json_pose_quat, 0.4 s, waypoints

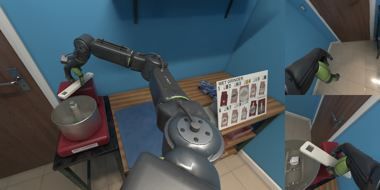R 607 -367 289, 1 0 -100, 98 19 1, 34, tips 15 22 124, 24 71 125, 7 71 125, -10 42 56, -22 42 51. L 379 356 328, 0 -1 -100, -100 1 0, 36, tips 15 -12 124, 15 -82 125, 7 -43 74, -10 -40 66, -21 -39 60. Base. Head -61 40. Camera 63 -75 635, 37 -67 -64, -88 -48 0
{"right": {"position": [0.607, -0.367, 0.289], "rotation": [0.002, 0.638, 0.770, 0.003], "gripper": 0.034, "thumb": [0.015, 0.022, 0.124], "index": [0.024, 0.071, 0.125], "middle": [0.007, 0.071, 0.125], "ring": [-0.010, 0.042, 0.056], "little": [-0.022, 0.042, 0.051]}, "left": {"position": [0.379, 0.356, 0.328], "rotation": [0.002, 0.702, -0.712, 0.002], "gripper": 0.036, "thumb": [0.015, -0.012, 0.124], "index": [0.015, -0.082, 0.125], "middle": [0.007, -0.043, 0.074], "ring": [-0.010, -0.040, 0.066], "little": [-0.021, -0.039, 0.060]}, "base": [0.000, 0.000, 0.000], "head": [-1.066, 0.693]}

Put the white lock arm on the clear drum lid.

{"right": {"position": [0.610, -0.337, 0.298], "rotation": [-0.002, 0.428, 0.904, 0.004], "gripper": 0.019, "thumb": [0.018, 0.050, 0.115], "index": [0.022, 0.056, 0.121], "middle": [0.005, 0.056, 0.120], "little": [-0.021, 0.042, 0.051]}, "left": {"thumb": [0.015, -0.011, 0.124], "little": [-0.021, -0.039, 0.059]}}
